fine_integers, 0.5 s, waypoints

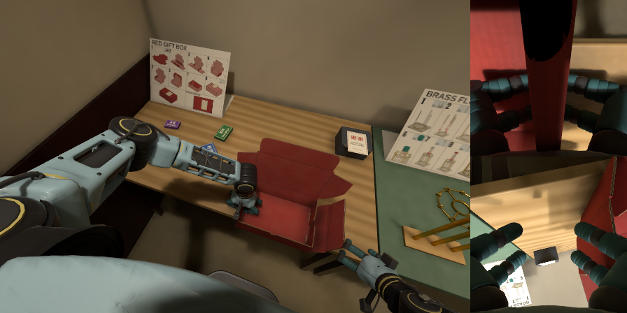R 342 -262 851, 63 16 -76, 1 98 22, 51, tips 19 -34 118, 19 34 119, -19 34 119, -19 -34 119. L 394 91 756, 0 0 -100, 0 100 0, 4, tips 19 10 107, 19 -10 106, -19 -10 106, -19 10 106. Base. Head 20 54. Camera 119 23 1474, 55 20 -81, 34 -94 0
34189,-26227,85084,1109,24502,2677,5118,1892,-3356,11773,1857,3382,11859,-1857,3389,11872,-1857,-3444,11905,39375,9107,75563,40,31412,-1,373,1862,990,10657,1857,-1003,10606,-1857,-995,10591,-1857,1003,10606,0,0,0,3492,9492

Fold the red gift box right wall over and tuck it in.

35407,-21141,86034,1351,26361,5222,4841,1908,-3209,11582,1857,3264,11599,-1857,3419,11536,-1857,-3209,11614,39283,9253,74891,160,31433,53,0,1862,506,10332,1857,-242,10046,-1857,-294,10068,-1857,169,10053,0,10,0,3489,9492
